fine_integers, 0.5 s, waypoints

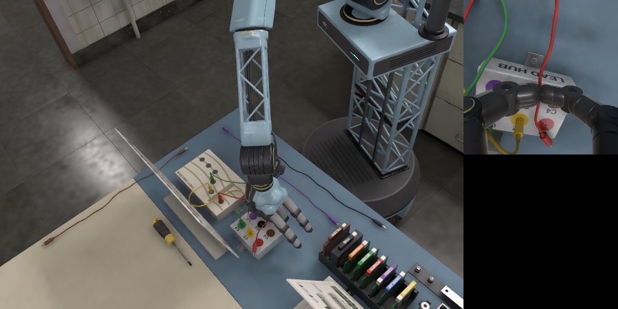R 628 466 59, -2 5 -100, -53 84 5, 0, tips 0 -11 159, 30 116 164, 0 6 161, -30 118 163. Base. Camera 817 1086 1157, -12 -63 -77, -93 34 -13
62772,46634,5944,8717,-30116,-868,0,0,-1139,15890,3034,11631,16364,0,636,16142,-3034,11776,16294,0,0,0

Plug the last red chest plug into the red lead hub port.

55791,45833,9799,13588,-28118,-1045,0,0,258,14990,3034,10130,17351,0,-1626,14556,-3034,10368,17246,-1,3,9
